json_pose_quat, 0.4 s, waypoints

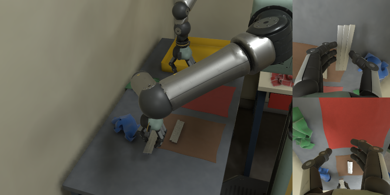R 439 -188 158, 0 1 -100, -100 0 0, 49, tips 0 -34 145, 23 32 146, 0 33 146, -23 33 146. L 456 211 67, 1 0 -100, 100 8 1, 31, tips 0 29 145, 23 -19 146, 0 -19 146, -23 -19 146. Base. Camera 96 1051 998, 32 -72 -61, -93 -35 -7
{"right": {"position": [0.439, -0.188, 0.158], "rotation": [0.003, -0.707, 0.707, 0.004], "gripper": 0.049, "thumb": [0.000, -0.034, 0.145], "index": [0.023, 0.032, 0.146], "middle": [0.000, 0.033, 0.146], "ring": [-0.023, 0.033, 0.146]}, "left": {"position": [0.456, 0.211, 0.067], "rotation": [0.004, 0.680, 0.734, 0.005], "gripper": 0.031, "thumb": [0.000, 0.029, 0.145], "index": [0.023, -0.019, 0.146], "middle": [0.000, -0.019, 0.146], "ring": [-0.023, -0.019, 0.146]}, "base": [0.000, 0.000, 0.000]}

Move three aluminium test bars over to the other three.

{"right": {"index": [0.023, 0.033, 0.146]}, "left": {"position": [0.408, 0.116, 0.065], "rotation": [0.002, 0.696, 0.718, 0.001], "gripper": 0.016, "thumb": [0.000, 0.013, 0.141], "index": [0.023, -0.009, 0.143], "middle": [0.000, -0.009, 0.143], "ring": [-0.023, -0.012, 0.143]}}
